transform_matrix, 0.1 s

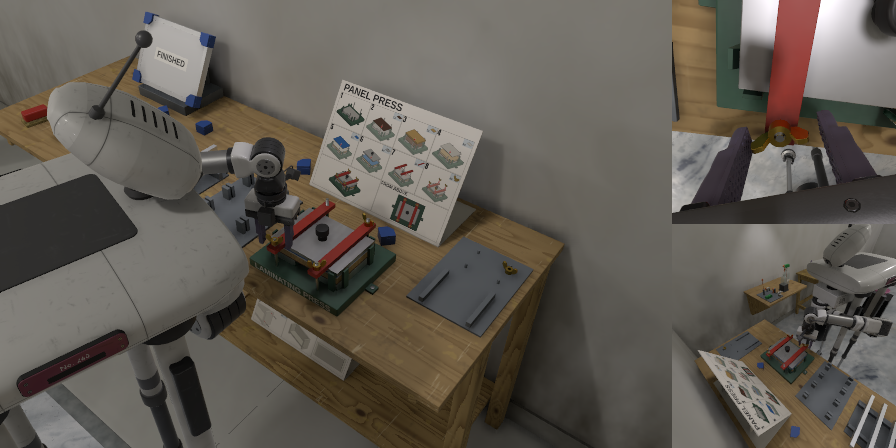R 468 141 100, 0 -1 -100, 59 -81 0, 54. Base. Camera -38 -783 1029, 45 62 -65, 80 -59 -1
matrix: 0.811 0.585 0.000 0.468 0.585 -0.811 -0.006 0.141 -0.004 0.005 -1.000 0.100; gripper: 0.054
base: 0.000 0.000 0.000

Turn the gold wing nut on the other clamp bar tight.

matrix: 0.811 0.585 0.000 0.456 0.585 -0.811 -0.006 0.137 -0.004 0.005 -1.000 0.105
